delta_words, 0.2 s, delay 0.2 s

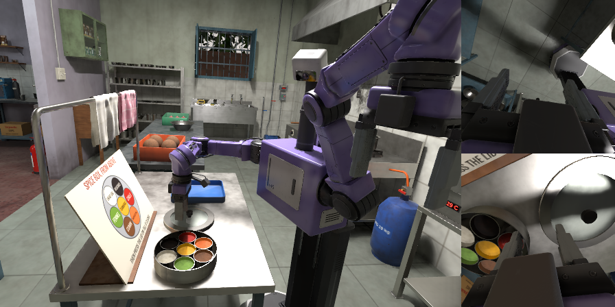R -152 476 821, -1 100 -1, 6 1 100, 58. L 228 119 316, 0 100 0, -44 0 90, 94. Base. Camera 573, 2 28 96, 100 -6 0

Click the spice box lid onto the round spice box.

R right 14 down 10 away 82 tipaway 1 ccw 16 close 6 L right 0 tipaway 0 B500500500
